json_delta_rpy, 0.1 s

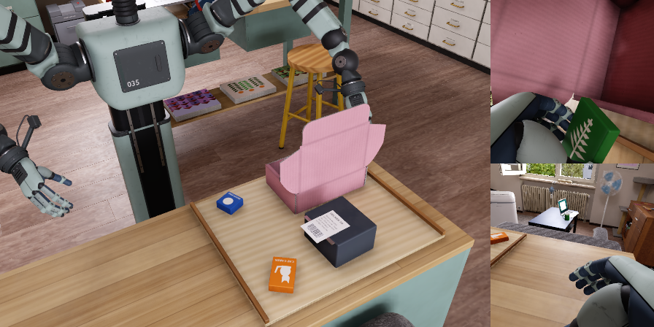R 454 -289 1052, 12 66 -75, 98 -18 0, 72, tips 13 -3 105, 18 81 105, 3 82 105, -10 82 102. L 534 452 985, 12 22 -97, -91 42 -2, 51, tips 13 -7 105, 18 -70 105, 3 -71 105, -10 -66 101. Base. Camera 1314 -253 1683, -72 33 -60, 46 89 -5

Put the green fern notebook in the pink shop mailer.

{"right": {"position": {"x": 0.0, "y": -0.7, "z": -0.2}, "grip": 0.90}, "left": {"position": {"x": 0.8, "y": -19.7, "z": 0.0}, "rotation": {"roll": 0.0, "pitch": -0.1, "yaw": 3.5}, "grip": 0.45}}
